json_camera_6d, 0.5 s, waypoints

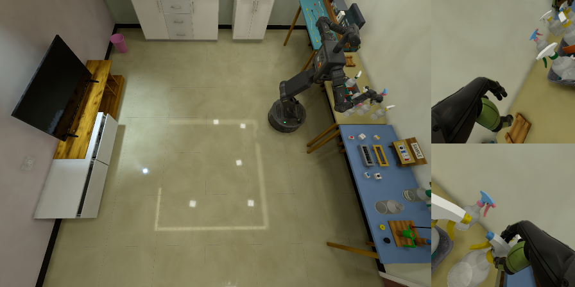R 1661 -436 1855, 34 44 83, 94 -23 -26, 37, tips 15 21 124, 24 73 126, 6 73 125, -10 40 66, -21 39 60. L 1545 -1055 1992, 39 32 87, -81 -33 48, 41, tips 15 -18 124, 24 -75 125, 6 -75 125, -10 -40 66, -21 -39 60. Base. Camera 2482, 2 -38 -93
{"right": {"position": [1.661, -0.436, 1.855], "rotation": [-0.081, -0.867, 0.492, 0.938, -0.233, -0.256], "gripper": 0.037, "thumb": [0.015, 0.021, 0.124], "index": [0.024, 0.073, 0.126], "middle": [0.006, 0.073, 0.125], "ring": [-0.010, 0.040, 0.066], "little": [-0.021, 0.039, 0.060]}, "left": {"position": [1.545, -1.055, 1.992], "rotation": [-0.440, 0.889, -0.128, -0.811, -0.332, 0.483], "gripper": 0.041, "thumb": [0.015, -0.018, 0.124], "index": [0.024, -0.075, 0.125], "middle": [0.006, -0.075, 0.125], "ring": [-0.010, -0.040, 0.066], "little": [-0.021, -0.039, 0.060]}, "base": [0.000, 0.000, 0.000]}

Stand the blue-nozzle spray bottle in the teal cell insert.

{"right": {"position": [1.661, -0.436, 1.854], "rotation": [-0.081, -0.867, 0.492, 0.938, -0.233, -0.256], "gripper": 0.020, "thumb": [0.015, 0.029, 0.124], "index": [0.024, 0.061, 0.126], "middle": [0.006, 0.064, 0.125], "ring": [-0.010, 0.040, 0.066], "little": [-0.021, 0.039, 0.060]}, "left": {"position": [1.545, -1.054, 1.992], "rotation": [-0.440, 0.889, -0.128, -0.811, -0.331, 0.483], "gripper": 0.042, "thumb": [0.015, -0.018, 0.124], "index": [0.024, -0.075, 0.125], "middle": [0.006, -0.075, 0.125], "ring": [-0.010, -0.040, 0.066], "little": [-0.021, -0.039, 0.060]}, "base": [0.000, 0.000, 0.000]}
